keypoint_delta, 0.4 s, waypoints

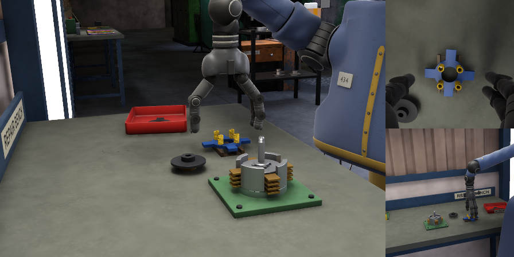R 70 280 1049, -1 100 0, 98 1 20, 129, tips 0 -77 177, 15 75 178, -15 74 178. Base. Camera 347, -1 27 96, 100 4 0

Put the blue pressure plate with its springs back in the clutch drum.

R500543501496501499505500500t500499500i500500500m500500500 B500500500
